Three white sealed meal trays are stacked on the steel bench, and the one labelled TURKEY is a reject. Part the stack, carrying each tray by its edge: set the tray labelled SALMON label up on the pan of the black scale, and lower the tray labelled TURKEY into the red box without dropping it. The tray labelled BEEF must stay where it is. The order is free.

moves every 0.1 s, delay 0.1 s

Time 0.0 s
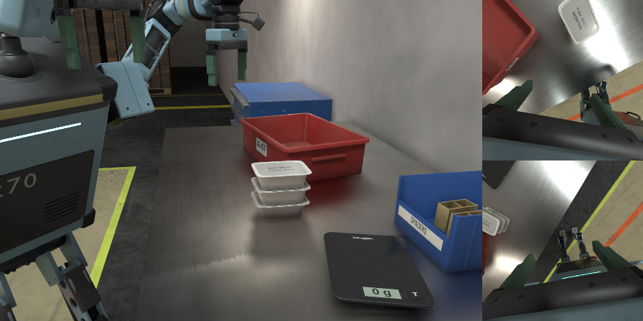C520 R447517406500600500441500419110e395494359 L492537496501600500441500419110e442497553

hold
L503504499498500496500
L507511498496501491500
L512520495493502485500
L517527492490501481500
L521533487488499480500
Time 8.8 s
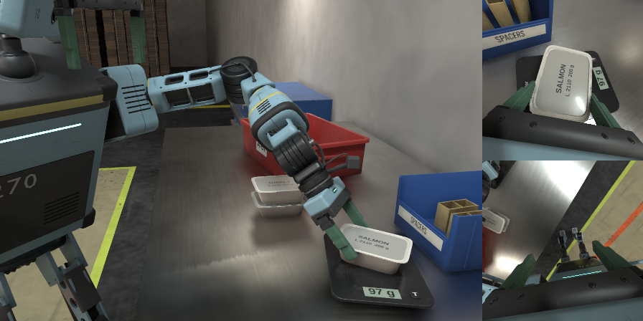C520 R447517406500600500441500419110e395495359 L561604411559574467451500413096e500535494

L500500500500500500514
hold
hold
hold
L498495502
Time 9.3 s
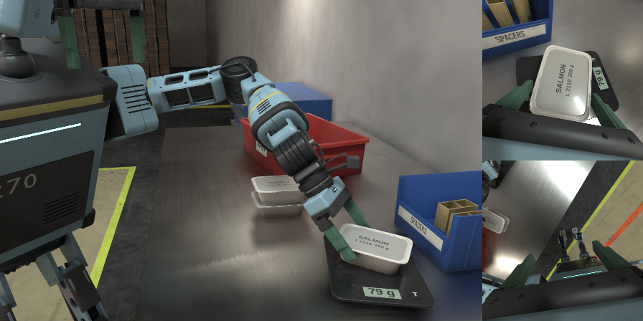C520 R447517406500600500441500419110e395495359 L561603411559574467451500413110e500535494

L495484504
L487474511501498501500
L477469523502494504500
L470472534503489507500
L465481543504485510500
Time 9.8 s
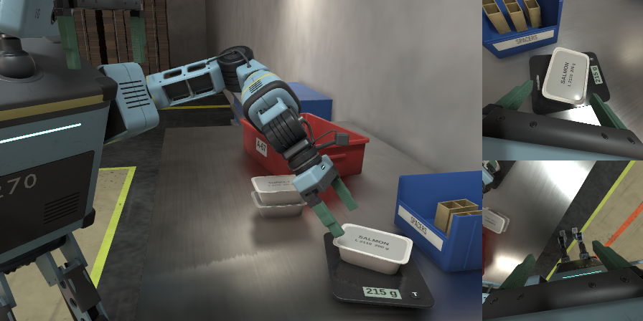C520 R447517406500600500441500419110e395495359 L551590420557578474459500409110e497527505

L463489549505482512500e491490531
L462494551505481514500e491495532
L461496551504481514500e490498533
L460496551503480514500e489501535
L462496548502481514500
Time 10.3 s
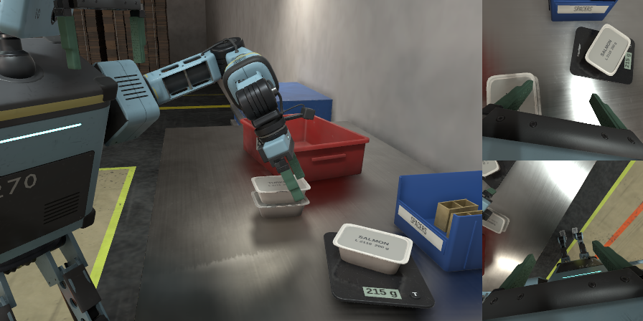C520 R447517406500600500441500419110e395495359 L530586447542591496492500400110e491524523

L466496542501483513500
L472497535500486511500
L479498525500490508500
L486499516500494505500
L494500507
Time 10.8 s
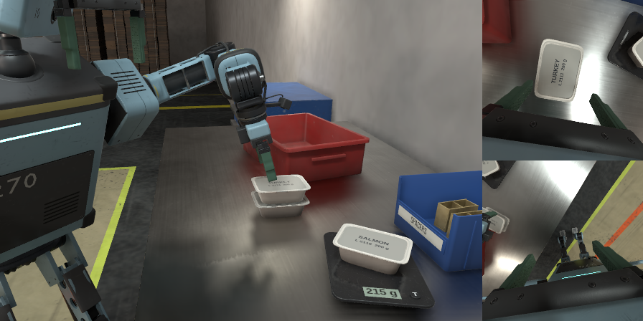C520 R447517406500600500441500419110e395495359 L516585463526596503514499401110e486528536

L499500502501499501500
hold
hold
L501510501500499500500
L503520502
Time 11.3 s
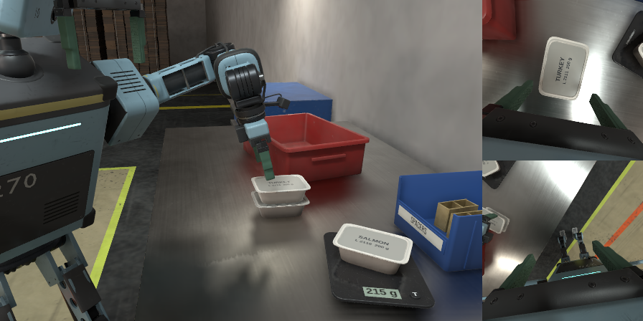C520 R447517406500600500441500419110e395495359 L516586464525597504516500401110e486528536

L504526502
L504527501e504511498
L503523501
L502517501
L501508500
